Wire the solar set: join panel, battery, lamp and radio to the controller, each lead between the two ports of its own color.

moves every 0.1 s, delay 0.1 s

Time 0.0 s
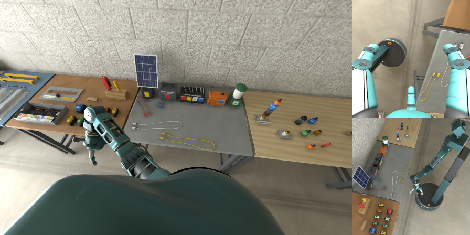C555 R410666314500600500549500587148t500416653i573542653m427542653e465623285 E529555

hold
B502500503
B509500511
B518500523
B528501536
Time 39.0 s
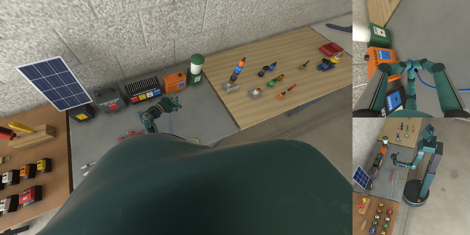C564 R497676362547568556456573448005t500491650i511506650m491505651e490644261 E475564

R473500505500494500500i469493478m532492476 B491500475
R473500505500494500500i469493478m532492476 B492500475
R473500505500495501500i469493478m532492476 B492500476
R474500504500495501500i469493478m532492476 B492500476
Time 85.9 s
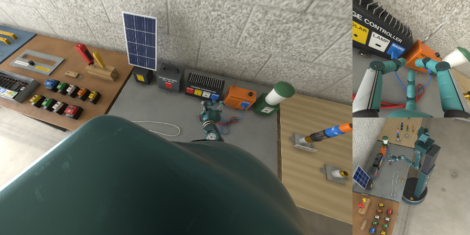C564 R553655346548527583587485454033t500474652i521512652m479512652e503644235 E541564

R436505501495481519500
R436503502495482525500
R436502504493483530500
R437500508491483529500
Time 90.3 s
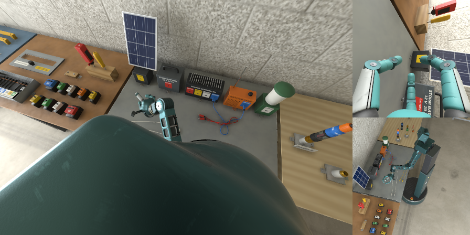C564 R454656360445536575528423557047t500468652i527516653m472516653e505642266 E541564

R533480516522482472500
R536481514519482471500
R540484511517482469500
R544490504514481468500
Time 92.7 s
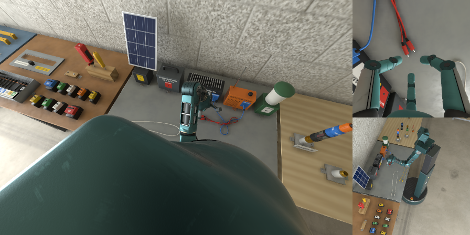C564 R532664338500600500408500461045t500469652i527515653m473515653e511640274 E541564

R483515493500498500500t500503500i496498499m505497499
R485519493500498500500t500496502i506503503m494503503
R489521495
R495520497500499501500
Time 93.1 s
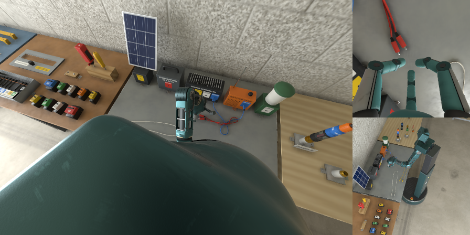C564 R526670336501600500409501458034t500473652i522513652m479512652e509642268 E541564

R501516498m498501500
R508509500
R513503501
R516500504
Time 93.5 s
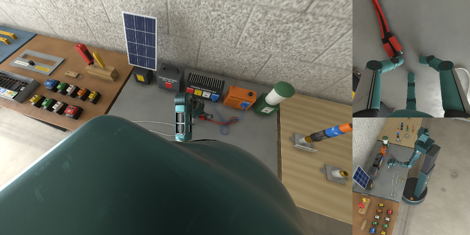C564 R527676335500600500409500458041t500471652i525514652m475514652e510642267 E541564

R518500506
R518500506
R517500503
R517500500
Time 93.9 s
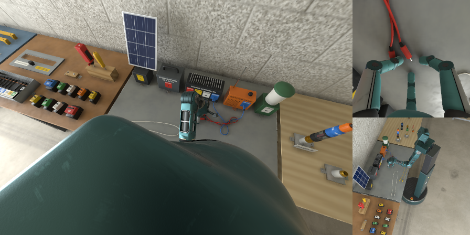C564 R534676337500600500409500458041t500471652i525514653m475514652e512642269 E541564

R516500497
R513500496
R510500496
hold
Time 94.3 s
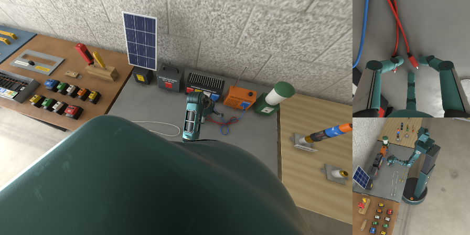C564 R540676336500600500409500458041t500471652i525514653m475514652e514642268 E541564

R502500499
Ri501500500
hold
Rt500503500i497499500m502499500
R500501500500503500500t500508500i492496500m507496500
R500501500500506500500t500512500i489494500m510494500
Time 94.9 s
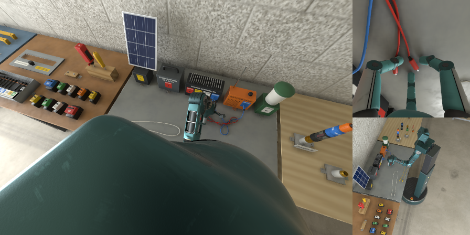C564 R540676336500600500409500458038t500473652i524514653m476514652e514642268 E541564

R500501500500505500500t500502499i497498499m503498499
Rt500506497i491495496m508495496
R500501499t500511495i486492493m514492493
R500501499t500514495i484491492m516491492
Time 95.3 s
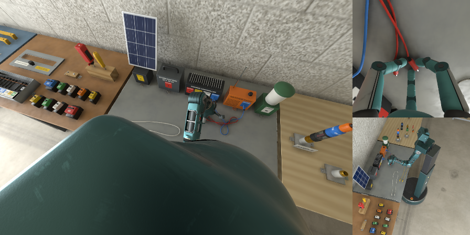C564 R541676336500600500407500463018t500482651i515508651m485508650e514642268 E541564

Rt500509497i488493494m509495496
Rt500508497i485491492m507496497
R500499500
R499498500t500508496
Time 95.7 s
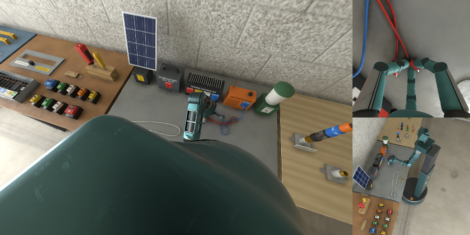C564 R541676336500600500407500463011t500485650i514508651m490506649e514642268 E541564

R497495500i485491491
R494491501
R494491501
hold
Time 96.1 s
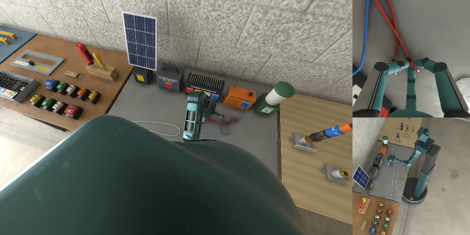C564 R539673336500600500407500463011t500486650i514508651m491505649e513641269 E541564

R499499500i489493494m509495494
hold
hold
R494498501503501500500
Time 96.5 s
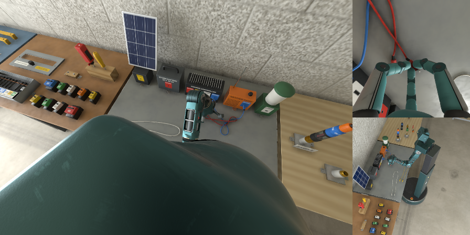C564 R538673336500600500407500463007t500490648i511507650m490506650e513641269 E541564

R488497502505502500500
R481495503508502500500
R477495504510503500500
R472494505511503500500
